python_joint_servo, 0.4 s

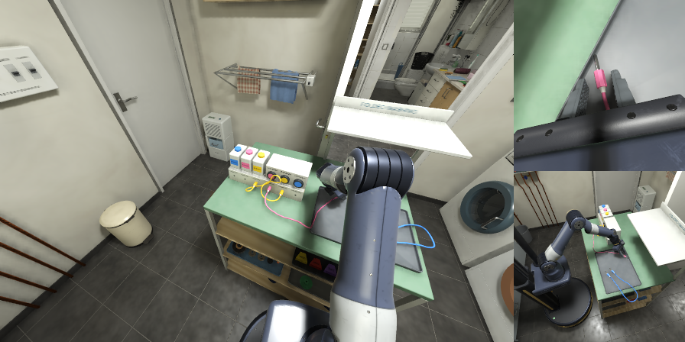R joints -7 52 76 131 -44 95, 653 -44 34, 36 -48 -80, -80 -59 0, 36. Torso joints 498. Base. Camera 21 179 671, 71 22 -67, 30 -95 0
arm.servo_j([-0.122, 0.907, 1.320, 2.287, -0.764, 1.651])
arm.gripper.move(0.036)
torso.move(0.498)
base.move(0.000, 0.000, 0.000)

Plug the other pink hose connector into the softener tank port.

arm.servo_j([-0.114, 0.928, 1.314, 2.268, -0.747, 1.666])
base.move(0.000, 0.000, -0.001)
